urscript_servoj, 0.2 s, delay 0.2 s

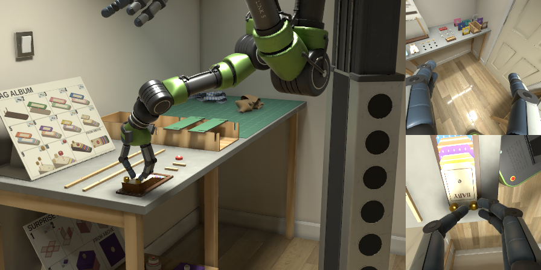R joints -24 2 76 -36 -59 -112, 484 -102 61, -3 1 -100, -86 51 3, 17, tips 0 -18 145, 12 16 147, -12 16 147. L joints 43 3 142 57 -98 82, 489 419 523, 76 31 -57, 38 -92 1, 126, tips 0 75 145, 12 -74 147, -12 -74 147. Torso joints 824. Base. Camera 447 1435 547, -9 -97 -24, -100 10 0
servoj([-0.4150, 0.0397, 1.3262, -0.6347, -1.0341, -1.9574]) # right
rq_move(222) # right
set_thumb([0.000, -0.018, 0.145]) # right
set_index([0.012, 0.016, 0.147]) # right
set_middle([-0.012, 0.016, 0.147]) # right
servoj([0.7473, 0.0464, 2.4731, 0.9889, -1.7024, 1.4293]) # left
rq_move(0) # left
set_thumb([0.000, 0.075, 0.145]) # left
set_index([0.012, -0.074, 0.147]) # left
set_middle([-0.012, -0.074, 0.147]) # left
set_torso([0.824])
set_base([0.000, 0.000, 0.0000])

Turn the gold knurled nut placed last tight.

servoj([-0.3144, -0.0280, 1.3705, -0.1782, -0.6558, -2.8672]) # right
rq_move(221) # right
servoj([0.7465, 0.0468, 2.4722, 0.9879, -1.7018, 1.4292]) # left
set_base([0.000, 0.000, -0.0002])
